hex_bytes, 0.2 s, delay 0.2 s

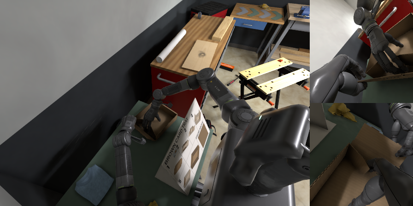R -29 873 541, 9 98 -15, -68 -5 -73, 96, tips 15 -12 123, 21 106 124, 4 106 125, -13 107 122, -29 107 101. L -160 791 502, -12 88 45, -23 42 -88, 10, tips 14 -33 124, 21 -56 125, 4 -59 125, -13 -64 121, -27 -62 110. Base. Camera 1689, -2 76 65, 100 2 0

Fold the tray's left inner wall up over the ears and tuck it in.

8008008008008008001578038128028008008008008008008008008008027F380D8247CC7F37B87DA813FFF800800800800800800800800800800800800800800800800800800
